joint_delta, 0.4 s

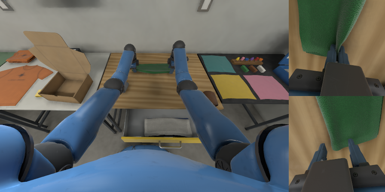R joints 1 60 46 0 -98 -91, 760 -228 836, 14 0 -99, 99 0 14, 54. L joints -10 62 37 2 -88 -80, 773 84 817, 20 -6 -98, -98 0 -20, 9. Torso joints 488. Base. Head 0 56. Camera 101 0 1402, 56 0 -83, 0 -100 0

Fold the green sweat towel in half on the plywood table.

R493509465499524507485 L500502494501503499496
